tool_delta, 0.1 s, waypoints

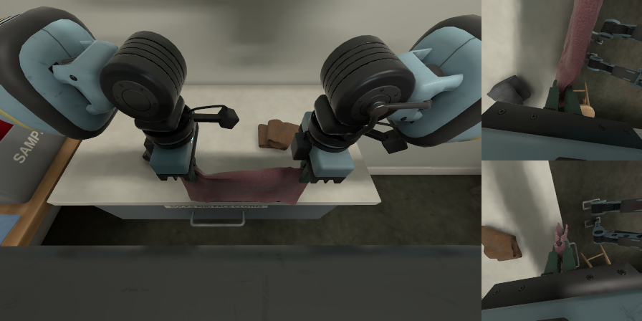R 130 331 172, 0 100 -2, 0 -2 -100, 5. L -101 329 176, 0 100 -2, 1 -2 -100, 11. Base. Head 0 58. Camera 1251, 0 85 53, 100 0 0

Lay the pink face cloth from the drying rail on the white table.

R500470520490500500495 L500471521490500500495 B500500500 E500498
